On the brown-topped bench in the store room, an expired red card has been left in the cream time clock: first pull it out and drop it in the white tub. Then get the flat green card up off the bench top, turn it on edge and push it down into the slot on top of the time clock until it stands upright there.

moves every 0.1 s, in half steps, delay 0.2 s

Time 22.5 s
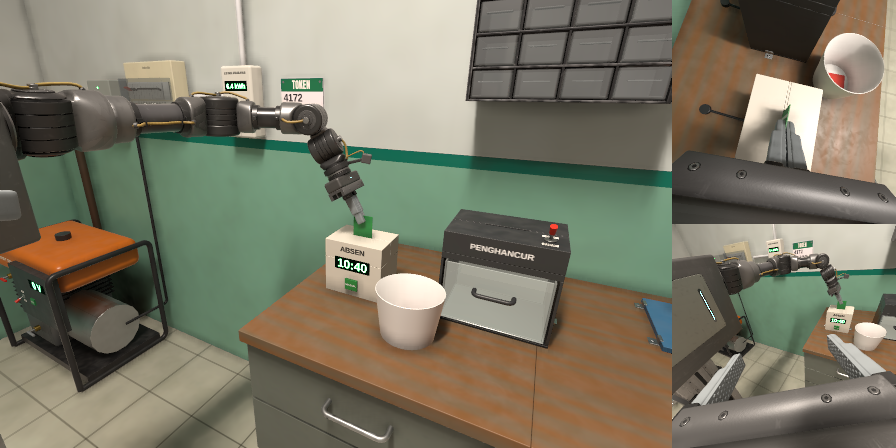C520 R431522315496526596599490506110e387539223 L522583479544586476452500412000e430517496

L500516502
L500518500
L500518500
L500518502
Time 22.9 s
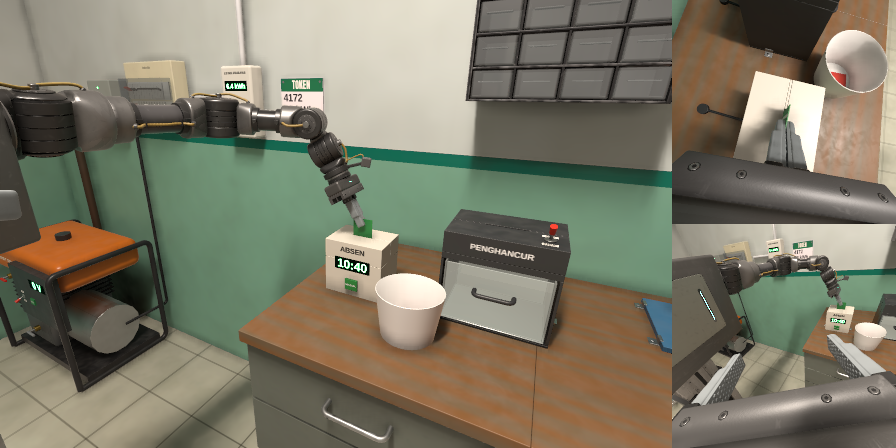C520 R431522315496526596599490506110e387539223 L522586479545586476452500412000e430518496

L500516502
L500516502
L500516500
L500518502
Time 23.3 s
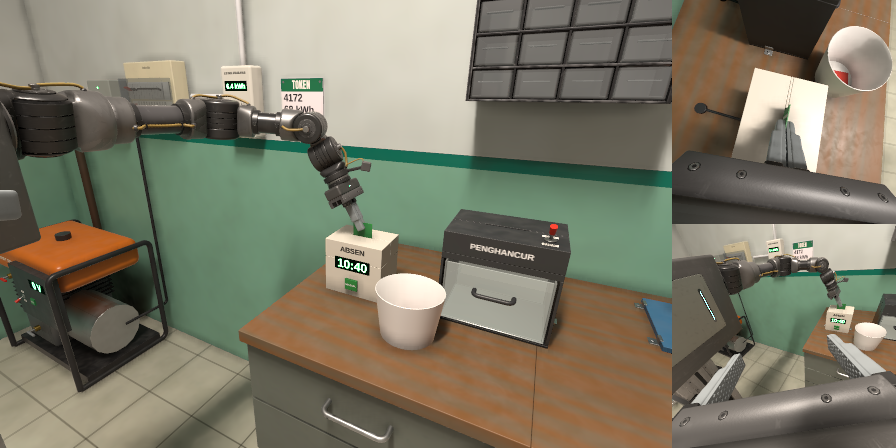C520 R431522315496526596599490506110e387539223 L522588479545586476452500412000e430519496

L500520502
L500524502
L505504503500500500500
L502504502
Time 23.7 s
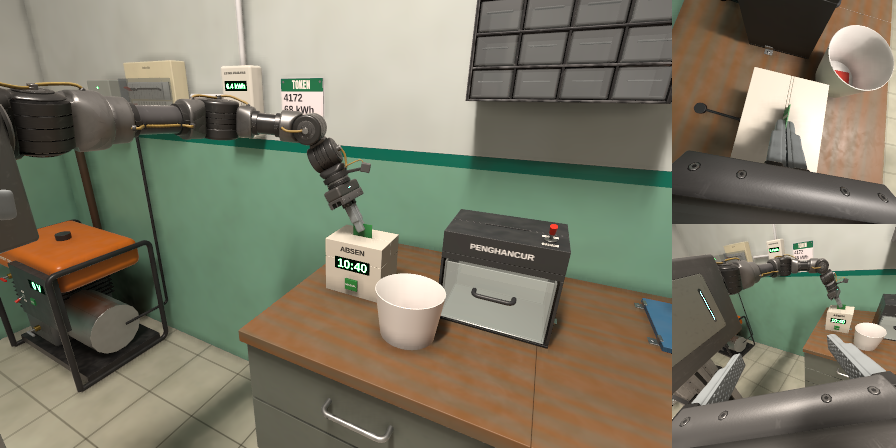C520 R431522315496526596599490506110e387539223 L522589479545586476452501412000e430519496

hold
L500504502500500500500
hold
hold
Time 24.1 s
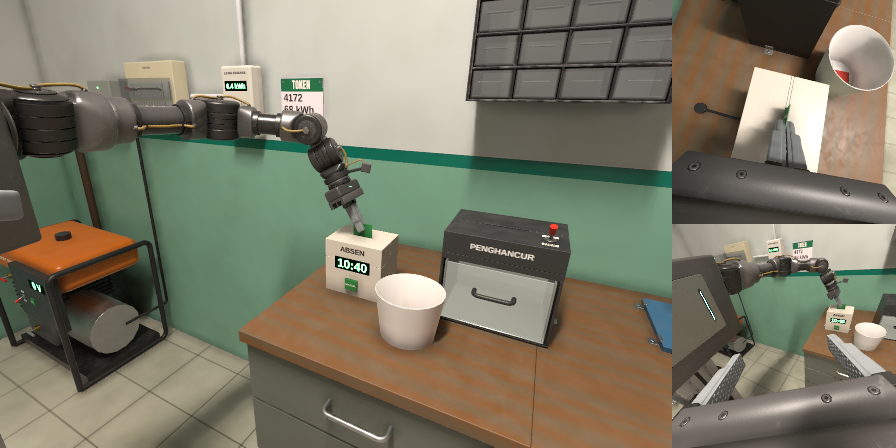C520 R432522315496526596599490506110e387539223 L522589479545586476452500412000e430519496

L500502502
hold
hold
hold
hold
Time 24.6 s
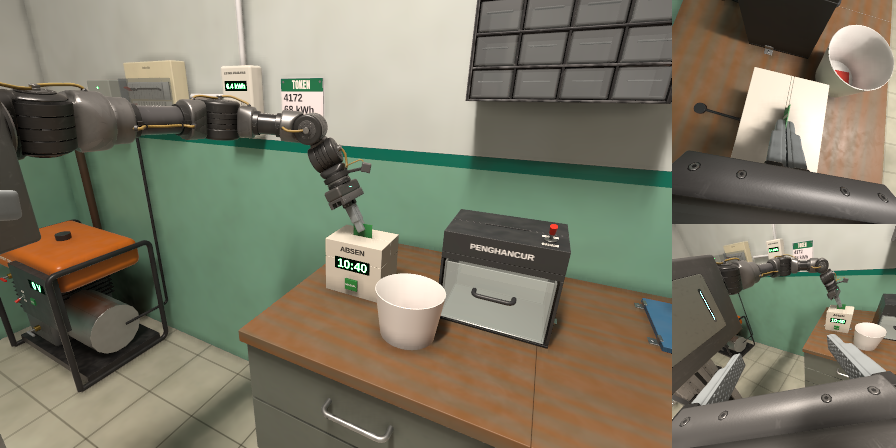C520 R432522315496526596599490506110e387539223 L522589479545586476452500412000e430519496

L500502502500500500530
hold
hold
L502500500
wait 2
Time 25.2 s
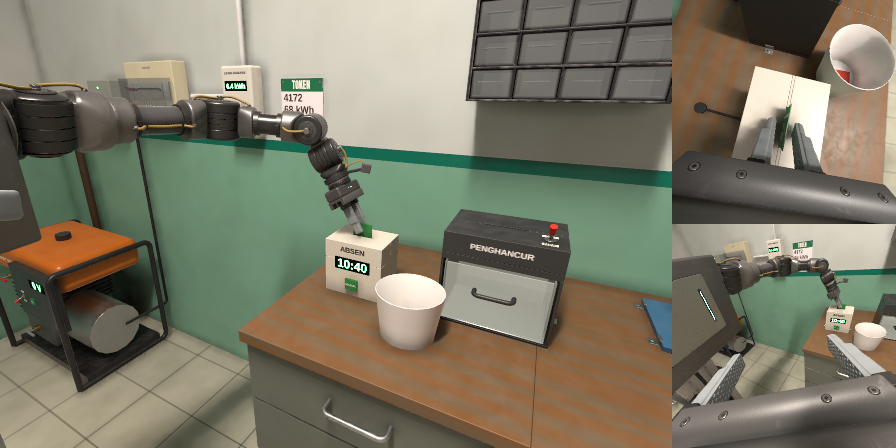C520 R432522315496526596599490506110e387539223 L522589479544586476452500412029e430519496

hold
hold
L498496500
L494488501
L491470504
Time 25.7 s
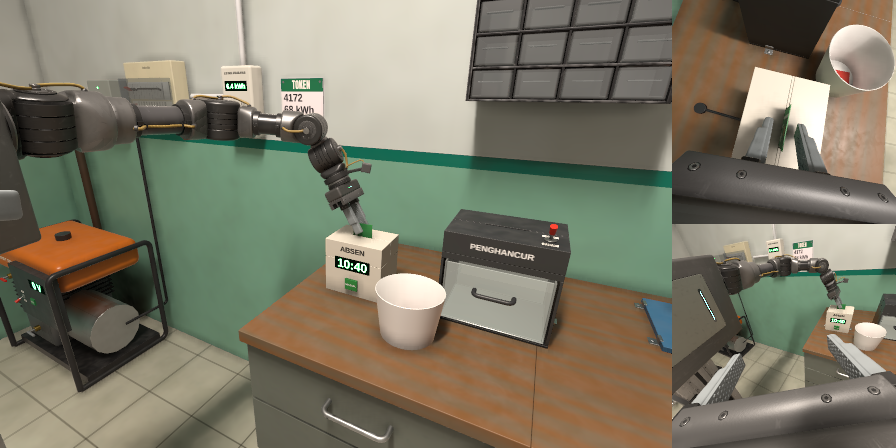C520 R432522315496526596599490506110e387539223 L522589479545586476452500412030e430519496

L487448507
L483434508
L483430508
L485436507
